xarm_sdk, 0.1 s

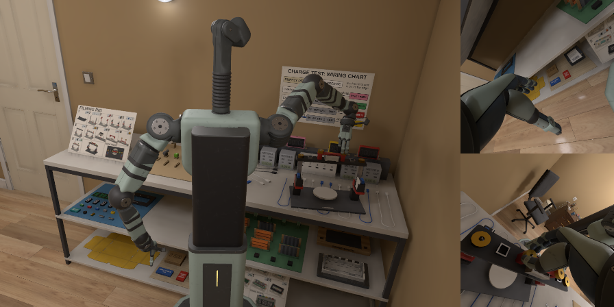R 303 -583 1041, 0 0 -100, -90 43 0, 19, tips 21 24 104, 20 54 104, 6 57 104, -9 36 47. L 167 303 528, 1 -2 -100, -100 0 -1, 81, tips 13 10 103, 18 -89 104, 3 -90 105, -11 -90 102. Base. Camera -1072 7 1620, 91 -4 -40, -3 -100 3
right.set_servo_cartesian([303.4, -583.2, 1040.9, -179.9, 0.1, -115.6])
right.set_gripper_position(201)
right.move_thumb(21.4, 23.8, 103.9)
right.move_index(20.3, 53.7, 104.4)
right.move_middle(5.7, 57.2, 104.4)
right.move_ring(-9.1, 36.2, 47.1)
left.set_servo_cartesian([167.2, 302.6, 528.1, -179.4, -0.9, -90.2])
left.set_gripper_position(850)
left.move_thumb(12.6, 10.3, 103.3)
left.move_index(17.7, -89.0, 104.3)
left.move_middle(3.4, -89.5, 105.3)
left.move_ring(-10.5, -90.1, 102.1)
base.move(0.0, 0.0, 0.0)

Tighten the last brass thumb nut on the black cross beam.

right.set_servo_cartesian([305.0, -580.0, 1040.8, -179.8, 0.1, -90.6])
right.set_gripper_position(220)
right.move_thumb(19.1, 22.4, 104.0)
right.move_index(19.7, 54.4, 104.3)
right.move_middle(5.7, 59.6, 104.4)
right.move_ring(-8.6, 35.8, 47.0)
left.set_servo_cartesian([167.5, 303.1, 527.6, -179.4, -0.9, -90.2])
